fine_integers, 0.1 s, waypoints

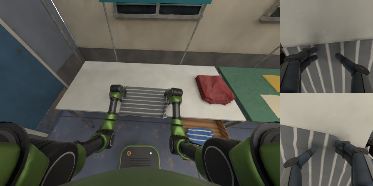R 567 -261 814, -4 0 -100, -99 -13 4, 44, tips 0 -31 146, 12 30 147, -12 30 147. L 600 161 814, -4 1 -100, 95 -31 -4, 44, tips 0 31 145, 12 -30 147, -12 -30 147. Base. Head 0 55. Camera 106 0 1612, 57 0 -82, 0 -100 0
56655,-26123,81415,23348,-20559,-427,4445,0,-3142,14554,1152,3006,14658,-1152,3019,14660,59982,16100,81419,-25142,-18325,379,4444,0,3126,14515,1152,-3040,14668,-1151,-3015,14654,0,0,0,-1,9596

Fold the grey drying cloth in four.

56617,-26179,79336,23456,-20450,-355,4474,0,-3202,14554,1151,3002,14656,-1151,3038,14659,59961,15959,79365,-25150,-18328,365,4436,0,3143,14515,1151,-3060,14667,-1152,-3006,14652,21,0,0,-7,9569
